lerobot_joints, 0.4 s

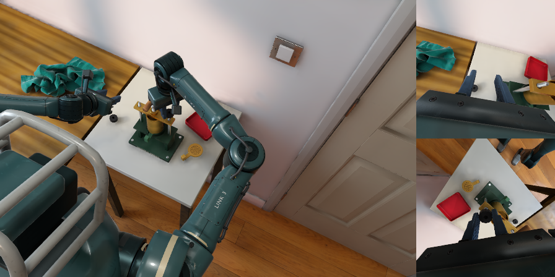R joints 92 17 -85 76 -89 96 -167, 519 -50 226, 0 0 -100, -74 68 0, 28. L joints 80 50 -94 117 -150 63 76, 545 164 170, 76 -10 -65, -13 -99 0, 41. Torso joints 413. Base. Camera -45 -272 1138, 49 8 -87, 30 -95 9
{"right_j1.pos": 92.0, "right_j2.pos": 16.6, "right_j3.pos": -84.6, "right_j4.pos": 76.4, "right_j5.pos": -89.4, "right_j6.pos": 96.2, "right_j7.pos": -167.4, "right_grip.pos": 25, "left_j1.pos": 79.7, "left_j2.pos": 50.1, "left_j3.pos": -94.3, "left_j4.pos": 117.4, "left_j5.pos": -150.1, "left_j6.pos": 62.8, "left_j7.pos": 76.4, "left_grip.pos": 38, "t1.pos": 413.5, "forward.pos": 0.0, "left.pos": 0.0, "turn_left.pos": 0.0}

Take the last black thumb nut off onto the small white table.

{"right_j1.pos": 92.7, "right_j2.pos": 16.5, "right_j3.pos": -84.2, "right_j4.pos": 76.1, "right_j5.pos": -88.9, "right_j6.pos": 96.9, "right_j7.pos": -167.5, "right_grip.pos": 0, "left_j1.pos": 79.7, "left_j2.pos": 50.1, "left_j3.pos": -94.3, "left_j4.pos": 117.4, "left_j5.pos": -150.1, "left_j6.pos": 62.8, "left_j7.pos": 76.4, "left_grip.pos": 38, "t1.pos": 413.5, "forward.pos": -0.1, "left.pos": -0.2, "turn_left.pos": 0.0}
